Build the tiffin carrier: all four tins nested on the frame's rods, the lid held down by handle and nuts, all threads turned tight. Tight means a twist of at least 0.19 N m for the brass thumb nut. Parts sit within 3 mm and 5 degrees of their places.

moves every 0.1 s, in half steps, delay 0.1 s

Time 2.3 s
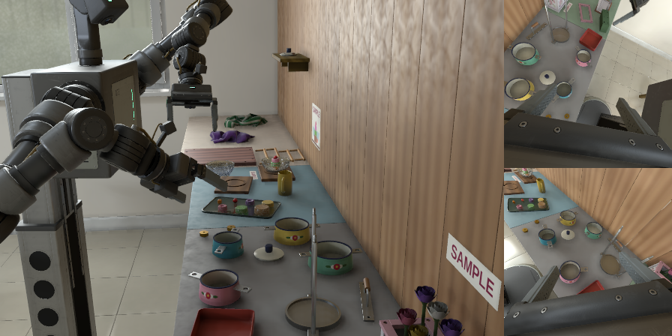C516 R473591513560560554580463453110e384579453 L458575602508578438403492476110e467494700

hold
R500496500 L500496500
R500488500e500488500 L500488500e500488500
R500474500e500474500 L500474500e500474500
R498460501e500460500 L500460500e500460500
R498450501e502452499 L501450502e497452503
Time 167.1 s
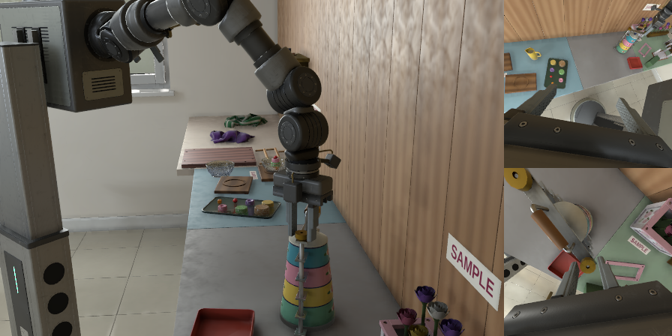C516 R523607492500600500585500448035e484488504 L420533663553578468457492410110e350452732

hold
R499500498500500500465
hold
hold
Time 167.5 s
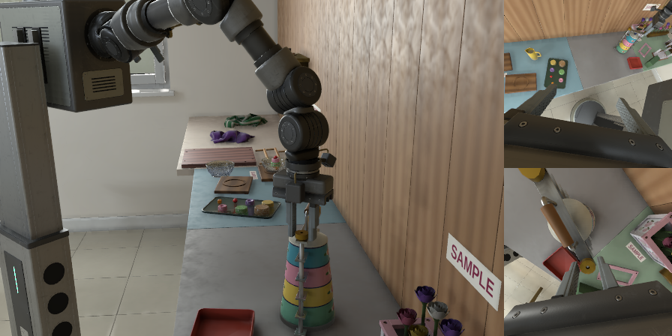C516 R523607492500600500587500451025e484488505 L420533663553578468457492410110e350452732

hold
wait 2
R501504502
R501510502500508500500
R501510502500546500500
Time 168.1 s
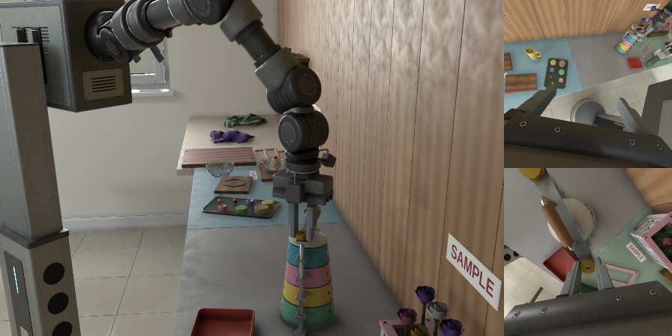C516 R523607492500600500586500449025e484488505 L420533663553578468457492410110e350452732

R499512503500588500500
R499512503500616500500e485518482
R499512503500622500500e481522479
R499510503500624500500
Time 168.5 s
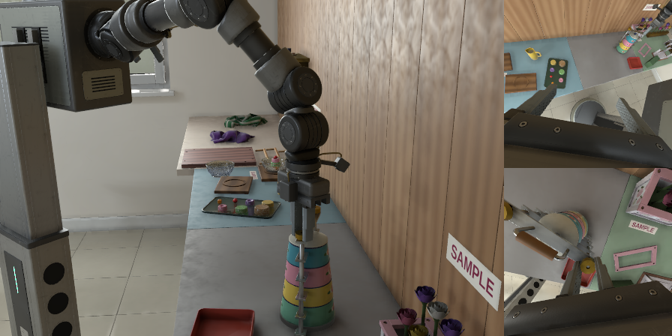C516 R524607491500600500535500406025e481491502 L420533663553578468457492410110e350452732

R499510503500624500500
R499510503500622500500
R499510503500622500500
R499510503500624500500e485526484
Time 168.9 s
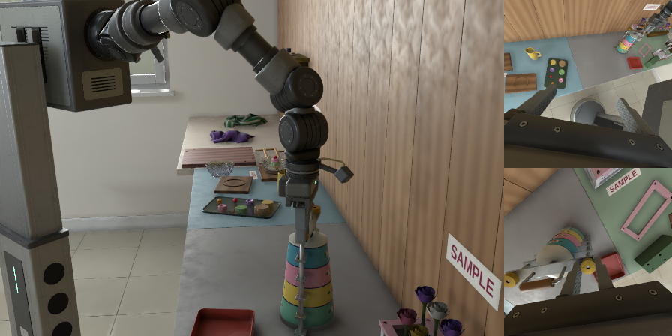C516 R524607491500600500455500411025e478494499 L420533663553578468457492410110e350452732

R500510504500622500500e483528483
R500510504500622500500
R500510504500624500500
R500510504500624500500
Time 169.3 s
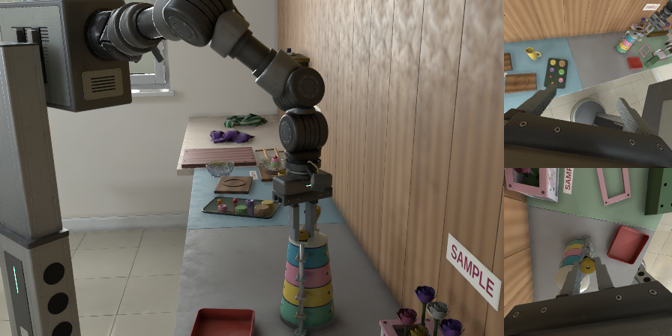C516 R523607491500600500404500473025e475498496 L419533663553578468457492410110e350452732

R500510504500622500500
R500510504500622500500
R500510504500624500500e484532487
R500510504500624500500
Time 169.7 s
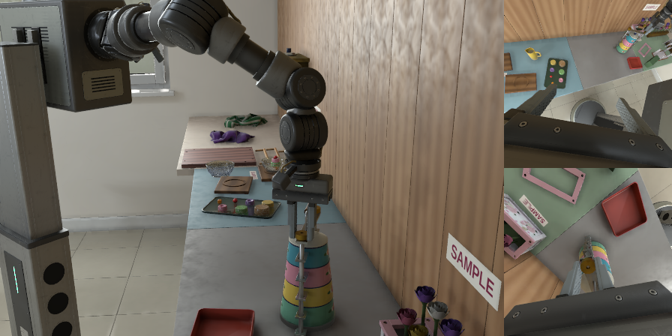C516 R523607491500600500415500552025e473502494 L420533663553578468457492410110e350452732

R501510504500624500500
R501510504500622500500
R501510504500622500500
R501510504500624500500e488534492
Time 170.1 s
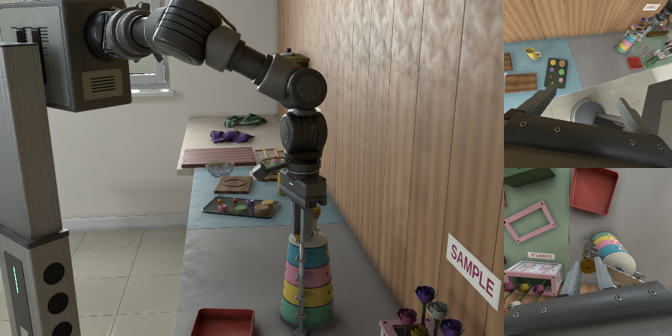C516 R523607491500600500480500598025e471507492 L419533663553578468457492410110e350452732

R502502499500464500500e503492503
hold
hold
hold
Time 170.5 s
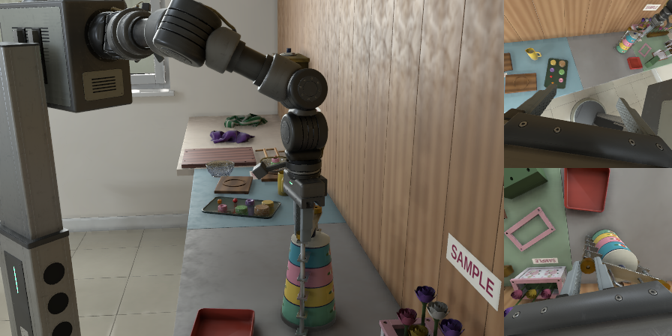C516 R524607491500600500465500594025e471506492 L420533663553578468457492410110e350452732

hold
R499508503
R499514503500502500500
R499516503500516500500
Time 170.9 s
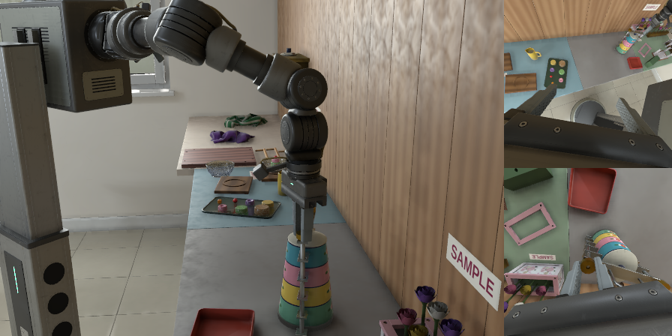C516 R524607491500600500465500594025e471506493 L420533663553578468457492410110e350452732

R499516503501530502500
R503516501501526502500
R504516499501514502500
hold
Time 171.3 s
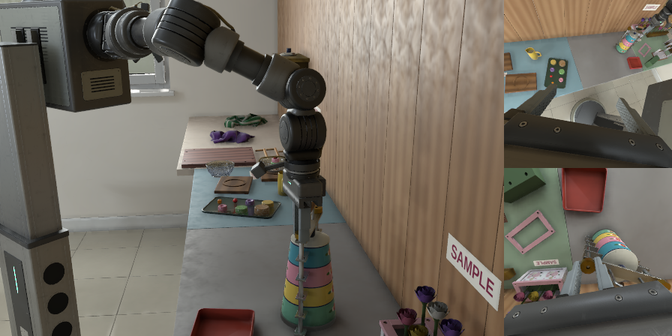C516 R523607492500600500478500598025e471507492 L419533663553578467457492410110e350452732

hold
R504516499
R504512499
R503506497
R503502497500502500513
hold
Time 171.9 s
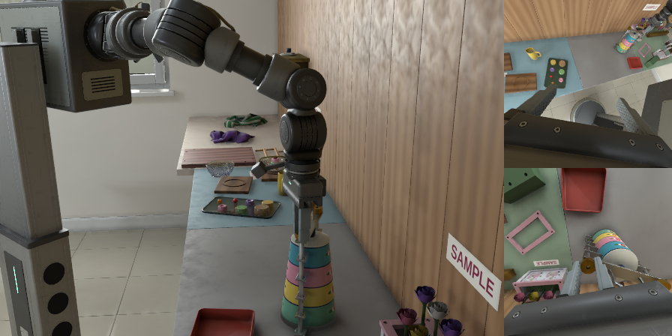C516 R523607492500600500478500598025e471506492 L420533663553578468457492410110e350452732

hold
R500500500
R498484501
R498462501
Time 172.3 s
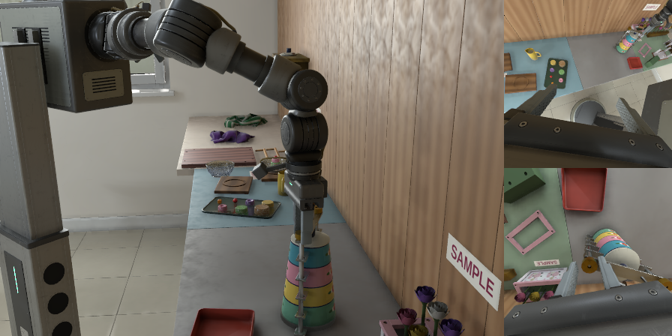C516 R524607491500600500479500598038e470506492 L420533663553578468457492410110e350452732

R493438505
R481426511
R460428526e458454484
R438438538e444452481
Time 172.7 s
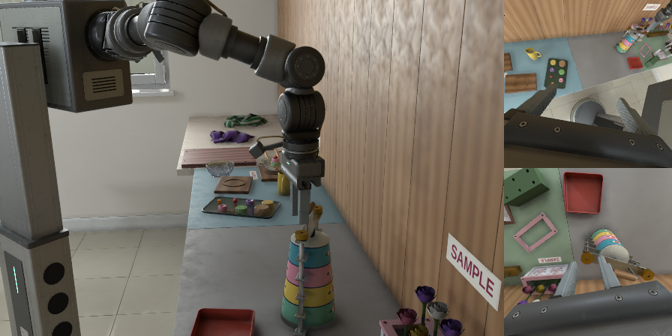C516 R520594494500600500479500598038e464500490 L420533663553578468457492410110e350452732

R427452545501500502522e442458481
R427464545e442468483
R438472538e453472488
R450480532e466466496
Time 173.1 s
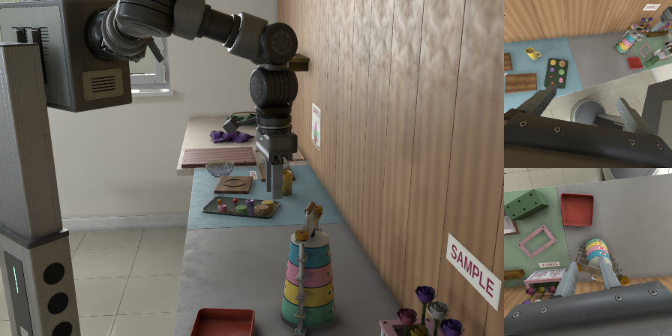C516 R507586502500600500479500598038e453492486 L420533663553578468457492410110e350452732

R467488521e481468501
R483496513e493480503
hold
hold
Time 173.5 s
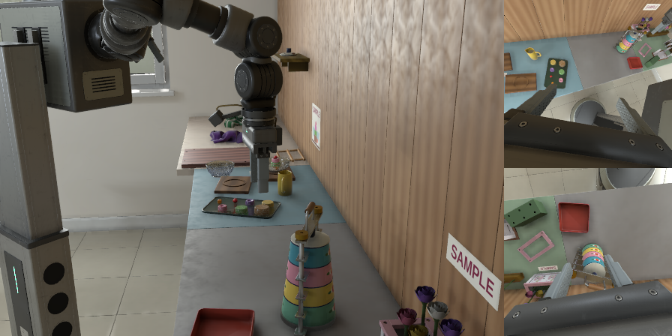C516 R502584505499600500479500598060e451488487 L420533663553578468457492410110e350452732

hold
hold
hold
R500500500
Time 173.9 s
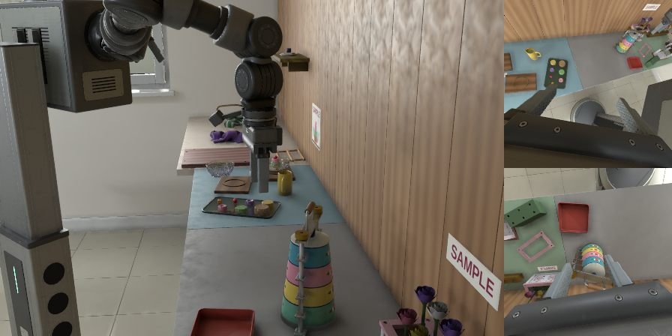C516 R502584505499600500479499598060e451488487 L420533663553578468457492410110e350452732

hold
hold
hold
hold
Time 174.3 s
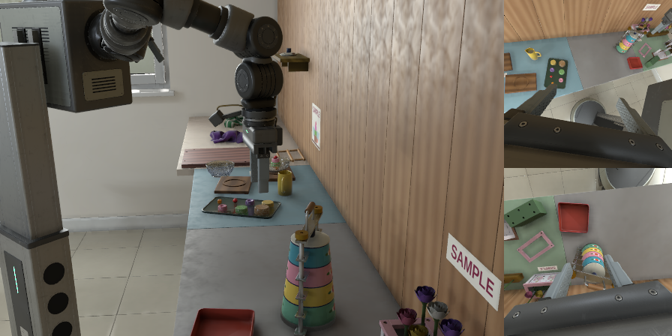C516 R502584505499600500479499598060e451488487 L420533663553578468457492410110e350452732

hold
hold
hold
hold
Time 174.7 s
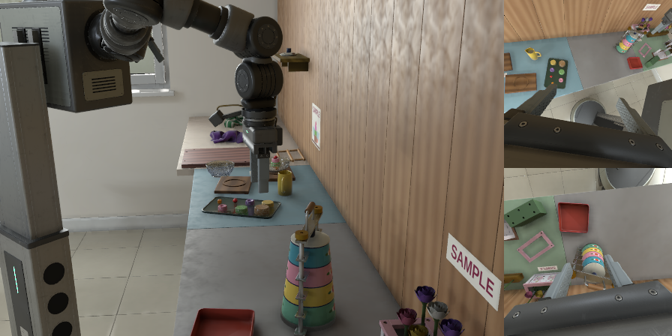C516 R502584505499600500479499598060e451488487 L420533663553578468457492410110e350452732

done
